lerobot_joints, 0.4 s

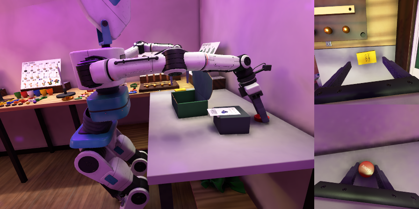R joints 94 13 -112 35 -86 63 -136, 740 -248 839, 38 -14 -92, -34 -94 0, 56. L joints 118 56 -124 82 107 -82 113, 505 404 889, 0 0 -100, 100 6 0, 117. Torso joints 280. Base. Camera 260 -883 1170, 3 95 -32, 99 -7 -10
{"right_j1.pos": 93.7, "right_j2.pos": 13.0, "right_j3.pos": -112.4, "right_j4.pos": 34.6, "right_j5.pos": -86.5, "right_j6.pos": 63.2, "right_j7.pos": -135.7, "right_grip.pos": 44, "left_j1.pos": 118.4, "left_j2.pos": 56.5, "left_j3.pos": -124.3, "left_j4.pos": 82.5, "left_j5.pos": 106.7, "left_j6.pos": -82.2, "left_j7.pos": 113.5, "left_grip.pos": 91, "t1.pos": 279.7, "forward.pos": 0.0, "left.pos": 0.0, "turn_left.pos": 0.0}

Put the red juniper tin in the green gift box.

{"right_j1.pos": 99.3, "right_j2.pos": 16.2, "right_j3.pos": -112.1, "right_j4.pos": 41.9, "right_j5.pos": -86.6, "right_j6.pos": 67.1, "right_j7.pos": -132.9, "right_grip.pos": 36, "left_j1.pos": 118.4, "left_j2.pos": 56.5, "left_j3.pos": -124.3, "left_j4.pos": 82.6, "left_j5.pos": 106.6, "left_j6.pos": -82.2, "left_j7.pos": 113.5, "left_grip.pos": 91, "t1.pos": 279.8, "forward.pos": 0.0, "left.pos": 0.0, "turn_left.pos": 0.0}
